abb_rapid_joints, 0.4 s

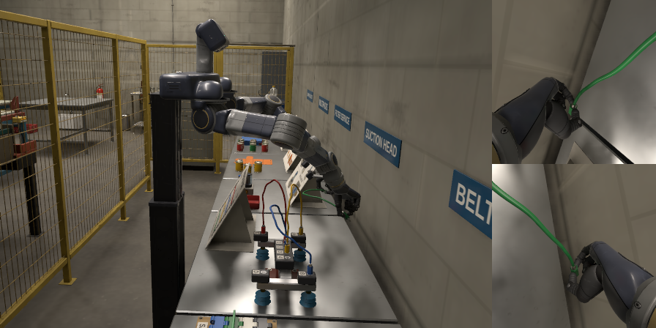R joints 29 85 -117 79 60 -37 22, 582 -127 1021, 10 -29 -95, 73 67 -13, 3, tips 18 34 107, 18 59 107, 7 45 62, -10 43 56, -22 42 51. L joints 42 85 -119 81 61 -41 24, 559 245 1002, -5 34 -94, -86 46 22, 4, tips 18 -33 107, 18 -59 108, 7 -45 62, -10 -43 55, -22 -42 51. Torso joints 773. Base. Camera 256 -1591 1569, -3 97 -23, 100 4 2
T_ROB_R: MoveAbsJ [29.4,85.3,-117.4,79.2,60.5,-37.0,22.2], vmax, fine, tool0;
T_ROB_R: g_MoveTo 3.1;
T_ROB_R: Set_thumb [18.0,33.9,106.7];
T_ROB_R: Set_index [18.4,59.2,107.4];
T_ROB_R: Set_middle [6.6,44.8,62.2];
T_ROB_R: Set_ring [-10.5,42.9,56.2];
T_ROB_R: Set_little [-22.0,41.8,51.0];
T_ROB_L: MoveAbsJ [41.8,84.7,-119.5,80.9,60.7,-41.0,24.0], vmax, fine, tool0;
T_ROB_L: g_MoveTo 3.7;
T_ROB_L: Set_thumb [18.0,-33.2,106.8];
T_ROB_L: Set_index [18.3,-58.5,107.9];
T_ROB_L: Set_middle [6.6,-45.3,62.3];
T_ROB_L: Set_ring [-9.7,-43.1,55.2];
T_ROB_L: Set_little [-22.1,-41.8,50.8];
Set_torso [773.2];
Set_base [0.0,0.0,0.0];

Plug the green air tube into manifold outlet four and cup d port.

T_ROB_R: MoveAbsJ [33.5,84.7,-107.5,74.7,96.8,-40.2,-17.4], vmax, fine, tool0;
T_ROB_R: g_MoveTo 0.0;
T_ROB_R: Set_thumb [21.0,54.0,92.7];
T_ROB_R: Set_index [22.4,41.2,95.5];
T_ROB_R: Set_middle [6.6,44.8,62.1];
T_ROB_R: Set_ring [-10.5,42.9,55.2];
T_ROB_R: Set_little [-21.4,41.3,51.6];
T_ROB_L: MoveAbsJ [45.7,85.8,-106.9,76.9,98.4,-49.3,-14.0], vmax, fine, tool0;
T_ROB_L: g_MoveTo 0.0;
T_ROB_L: Set_thumb [21.0,-56.2,91.8];
T_ROB_L: Set_index [23.3,-37.5,93.0];
T_ROB_L: Set_middle [6.6,-45.4,62.3];
T_ROB_L: Set_ring [-9.8,-43.3,55.1];
T_ROB_L: Set_little [-21.6,-41.3,51.4];
Set_base [0.0,0.1,0.0];
